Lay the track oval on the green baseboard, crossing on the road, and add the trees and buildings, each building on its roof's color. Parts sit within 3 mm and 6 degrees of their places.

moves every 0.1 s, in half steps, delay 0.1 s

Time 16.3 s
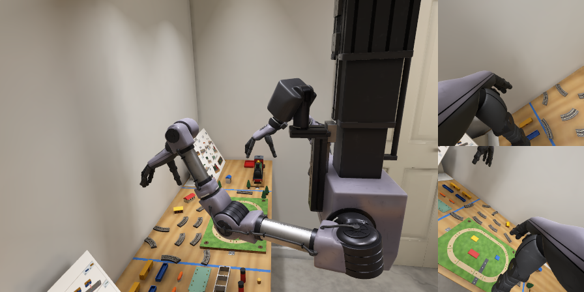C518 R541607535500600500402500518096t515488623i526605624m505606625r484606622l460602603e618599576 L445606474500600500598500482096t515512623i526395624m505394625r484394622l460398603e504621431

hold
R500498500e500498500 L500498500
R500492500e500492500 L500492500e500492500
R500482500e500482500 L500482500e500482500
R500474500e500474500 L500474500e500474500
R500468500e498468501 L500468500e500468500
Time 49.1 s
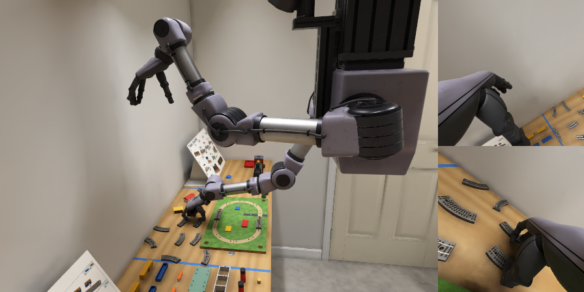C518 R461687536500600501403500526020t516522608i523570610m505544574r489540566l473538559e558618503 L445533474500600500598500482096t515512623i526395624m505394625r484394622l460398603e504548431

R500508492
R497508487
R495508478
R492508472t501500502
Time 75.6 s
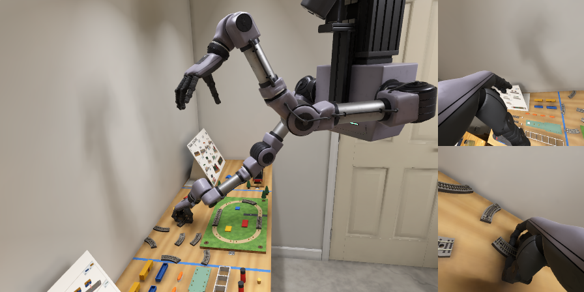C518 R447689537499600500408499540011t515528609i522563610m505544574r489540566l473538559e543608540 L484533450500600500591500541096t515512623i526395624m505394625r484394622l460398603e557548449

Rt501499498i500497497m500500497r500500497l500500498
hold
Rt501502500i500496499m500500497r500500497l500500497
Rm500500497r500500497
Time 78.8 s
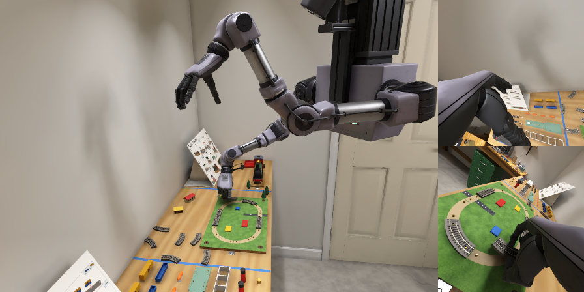C518 R505680571500600499489499401011t515527608i522562609m505545564r488542557l472539553e577601613 L484533450500600500591500541096t515512623i526395624m505394625r484394622l460398603e557548449

R521512517500480498500
R509508506
hold
R500502502500500500500
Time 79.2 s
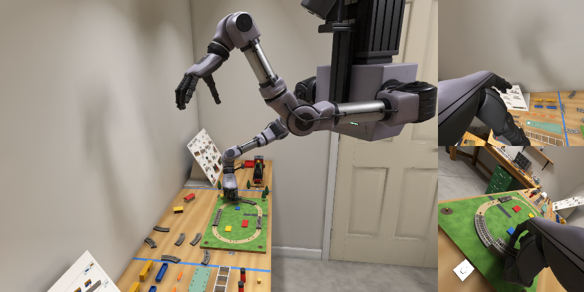C518 R510682575500600499506499400011t515527608i522562609m505545564r488542557l472539553e577600614 L484533450500600500591500541096t515512623i526395624m505394625r484394622l460398603e557548449

hold
R500500500
hold
R500504500502496500500
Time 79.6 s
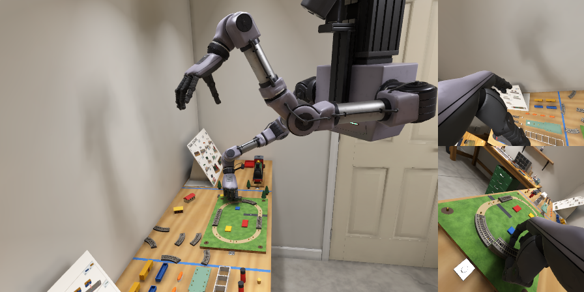C518 R510682575500600499506499400011t515527608i522562609m505545564r488542557l472539553e577601614 L484533450500600500591500541096t515512623i526395624m505394625r484394622l460398603e557548449

R500510500504492501500
R500510498502494500500
R500508498
R502508500
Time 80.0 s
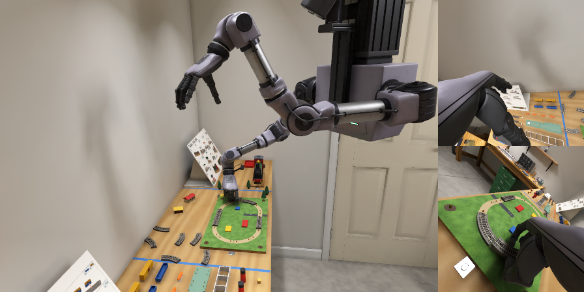C518 R510684575500600500510500400011t515527608i522562609m505545564r488542557l472539553e577602612 L484533450500600500591500541096t515512623i526395624m505394625r484394622l460398603e557548449

R502508500
R502510500
R500512500
R500510500
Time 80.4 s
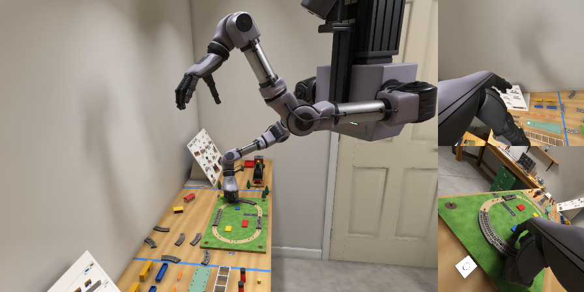C518 R510686575500600500510500400011t515527608i522562609m505545564r488542557l472539553e577604611 L484533450500600500591500541096t515512623i526395624m505394625r484394622l460398603e557548449

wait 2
Rt501502499i500498499
R500500500t500501500i500499500
Rt500499500i500501500
hold
Rt500498500i500501500
Rt500498500i500501500
Rt500494500i500506500m500500501
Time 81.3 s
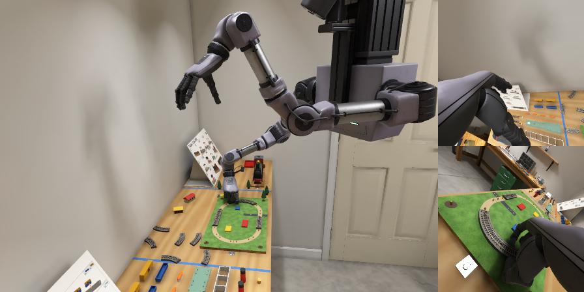C518 R510687575500600500510500400013t515526608i522563609m505545564r488542557l472539553e577604610 L484533450500600500591500541096t515512623i526395624m505394625r484394622l460398603e557548449

R500498500i501509500m500499505r500499504l500499503
R500488500t501498500i501509500m500500506r500499505l500499504
R499476504t500501500i500503500m500500506r500499506l500499505
R492460517t500502500i500499500m500499505r500499505l500499504
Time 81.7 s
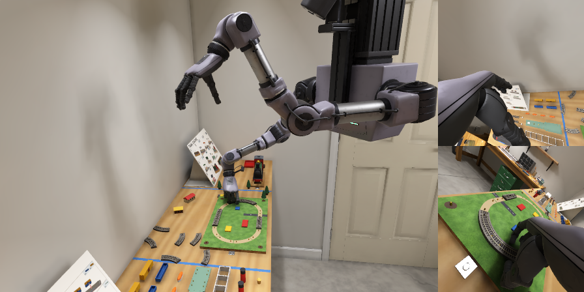C518 R510686575500600500510500400023t515520608i523572609m505544569r489541561l473538555e577604611 L484533450500600500591500541096t515512623i526395624m505394625r484394622l460398603e557548449

R483450531500502500500
R468454558500504500500m500500502
R457470580500508500500
R456488582500508500500
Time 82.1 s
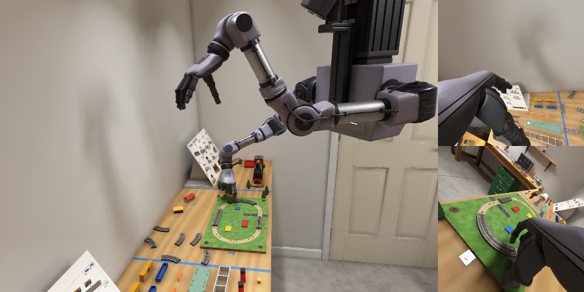C518 R507677582500600500508500400020t515522608i523571609m505543573r489540566l473537559e573594618 L484533450500600500591500541096t515512623i526395624m505394625r484394622l460398603e557548449

R461502571500506500500
R475512547
R485514527500502500500
R495510511
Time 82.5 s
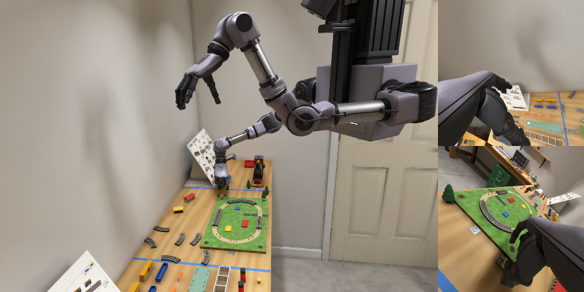C518 R499676597500600500504500400020t515523608i523571609m505544574r489540566l473537559e566592617 L484533450500600500591500541096t515512623i526395624m505394625r484394622l460398603e557548449

hold
R500502500
hold
hold
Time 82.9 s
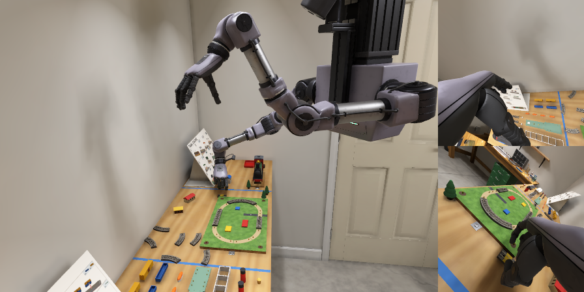C518 R498677598500600500503500400020t515523608i523571609m505544574r489540566l473537559e565593616 L484533450500600500591500541096t515512623i526395624m505394625r484394622l460398603e557548449

B501501499
B509503492
B523508478
B537512465
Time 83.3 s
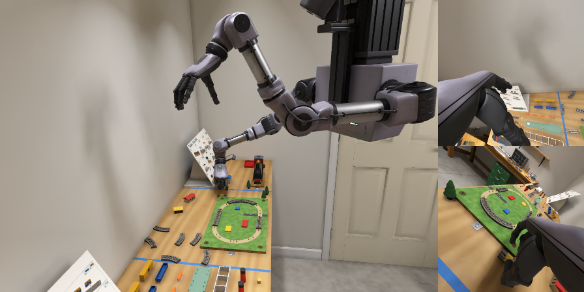C518 R498678599500600500502500400020t515523608i523571609m505544574r489540566l473537559e565593615 L481533451500600500592500540096t515512623i526395624m505394625r484394622l460398603e556548449

B546515456
B549516454
B546515456
B535512467
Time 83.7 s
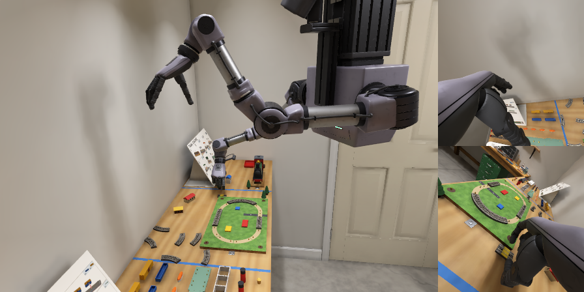C518 R495677601500600500488500401020t515523608i523571609m505544574r489540566l473537559e565593609 L459533457500600500596500528096t515512623i526395624m505394625r484394622l460398603e534548445

B520507481
hold
hold
hold
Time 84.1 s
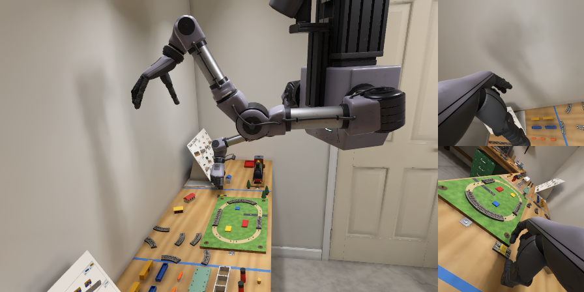C518 R494677602500600500484500401020t515523608i523571609m505544574r489540566l473537559e563593606 L451533460500600500597500523096t515512623i526395624m505394625r484394622l460398603e522548444

hold
hold
R496518499
R492536498
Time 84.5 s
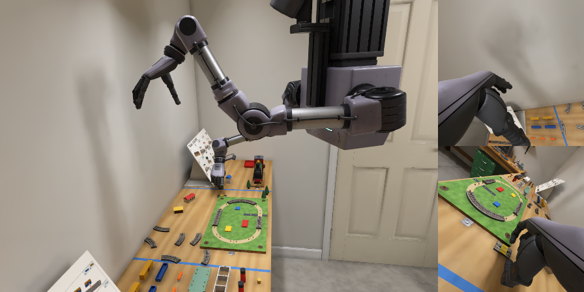C518 R494678602500600500484500401020t515523608i523571609m505544574r489540566l473537559e564593606 L452533460500600500597500523096t515512623i526395624m505394625r484394622l460398603e523548445

R493542494500500502500
R499540498
R500530500
R498516500
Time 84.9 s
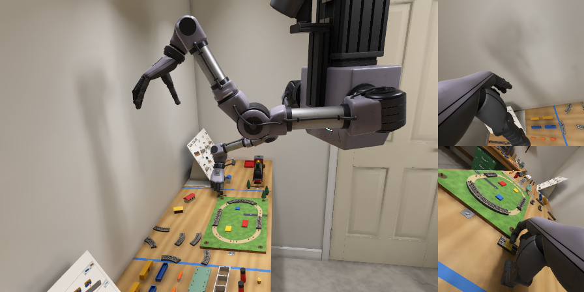C518 R493687602499600500484499401020t515523608i523571609m505544574r489540566l473537559e559599600 L452533460500600500597500523096t515512623i526395624m505394625r484394622l460398603e523548445

R498506501
Ri500500501
R496502501
R491502502
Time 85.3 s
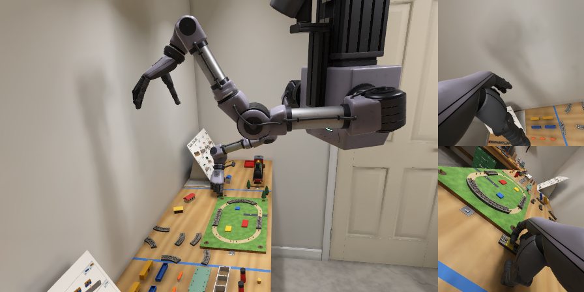C518 R492688602499600500484500401019t515523608i523570609m505544574r489540566l473537559e557600598 L452533460500600500597500523096t515512623i526395624m505394625r484394622l460398603e523548445

R483502502
R479502503i500501502
R476504505i500502502
R479504503
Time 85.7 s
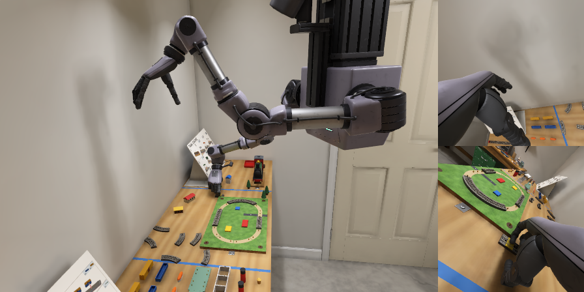C518 R489687603499600500484499401019t515523608i523569609m505544574r489540566l473537559e553601595 L452533460500600500597500523096t515512623i526395624m505394625r484394622l460398603e523548445

R484504500
R489504502
R494504501i500503502
R498502500
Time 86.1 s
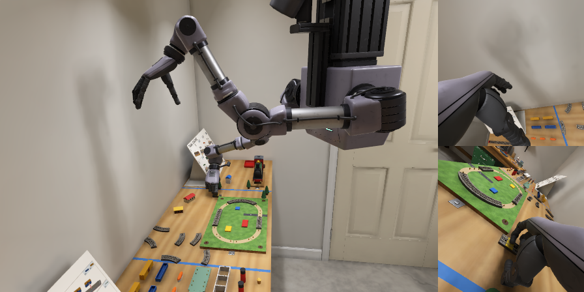C518 R485687603499600499484499401019t515523608i523570609m505544574r489540566l473537559e546600592 L452533460500600500597500523096t515512623i526395624m505394625r484394622l460398603e523548445

R500494500
R502484499i500503502
R501476488500504500500i500501500
R501474478498508500500i500499499
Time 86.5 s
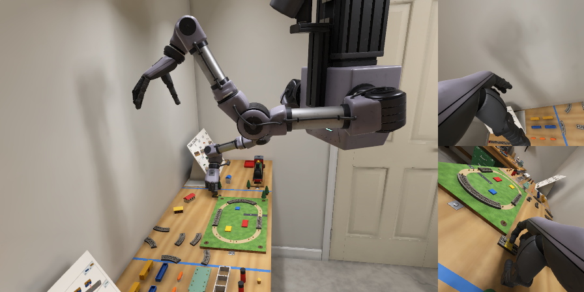C518 R485685603499600500484500401021t515523608i523573611m505544574r489540566l473537559e548600593 L452533460500600500597500523096t515512623i526395624m505394625r484394622l460398603e523548445

R502482476498508500500i500498499
R500490482498506500500
R500496490
hold
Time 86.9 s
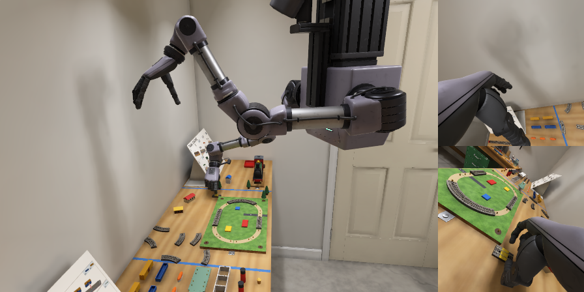C518 R485682598500600499479499402020t515522608i523571610m505544574r489540566l473537559e556600598 L452533460500600500597500523096t515512623i526395624m505394625r484394622l460398603e523548445

hold
hold
R498524500
R498546500
R499542496
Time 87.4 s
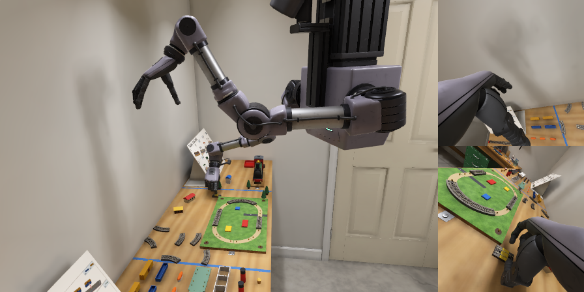C518 R485683598500600499479499402020t515522608i523571610m505544574r489540566l473537559e555600596 L452533460500600500597500523096t515512623i526395624m505394625r484394622l460398603e523548445

R500524500
R500510500
hold
hold
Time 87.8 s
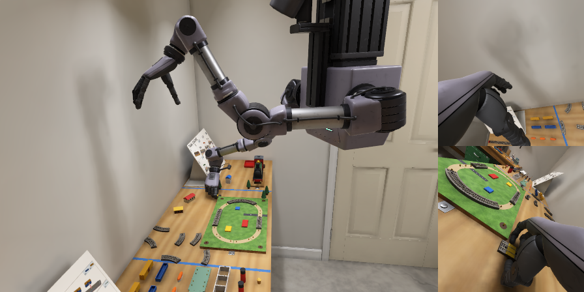C518 R485690598500600498479498402020t515522608i523570610m505544574r489540566l473537559e550602592 L452533460500600500597500523096t515512623i526395624m505394625r484394622l460398603e523548445

hold
R500502500
R500504500
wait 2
Ri500499500
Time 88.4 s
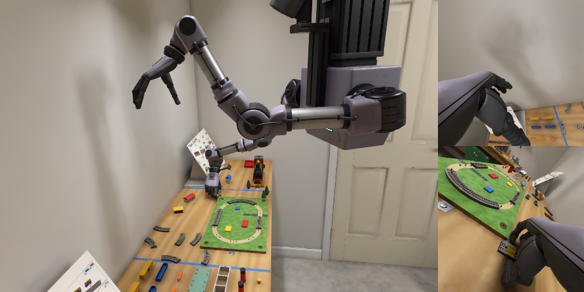C518 R485690598500600499479499402020t515522608i523570609m505544574r489540566l473537559e550602591 L452533460500600500597500523096t515512623i526395624m505394625r484394622l460398603e523548445

R502504500t500504500i499495500
Rt500507500i499492500
Rt500510501i499490501
R500504498t500509501i499496501
Rt500496500i500500499
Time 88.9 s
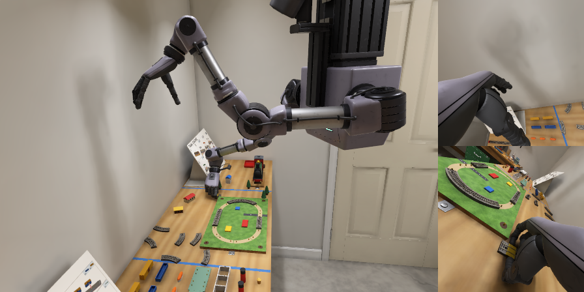C518 R485690598500600499479499402011t515528608i522563609m505544574r489540566l473537559e550602591 L452533460500600500597500523096t515512623i526395624m505394625r484394622l460398603e523548445

Rt501498499i500498498m500500498r500500499l500500499
Ri500496498m500500497r500500497l500500497
Rt501501500m500500497
Rt501502500i500496499m500500497r500500497l500500498
